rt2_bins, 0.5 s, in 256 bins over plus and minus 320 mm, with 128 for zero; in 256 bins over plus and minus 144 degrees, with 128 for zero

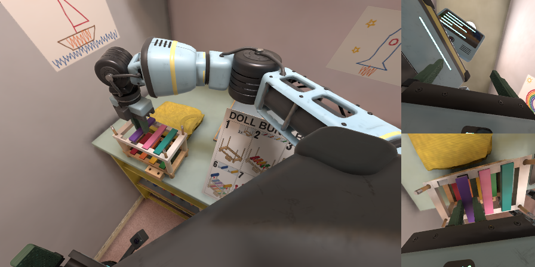R 565 -50 156, 1 0 -100, -84 -55 0, 21. L 225 92 306, 0 -20 98, 77 63 13, 110. Base. Head -30 50. Camera 161 -39 549, 56 -32 -77, -50 -87 0

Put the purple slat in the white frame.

0 128 127 126 128 128 128 255 128 128 128 128 128 128 0 128 128 128 128 128
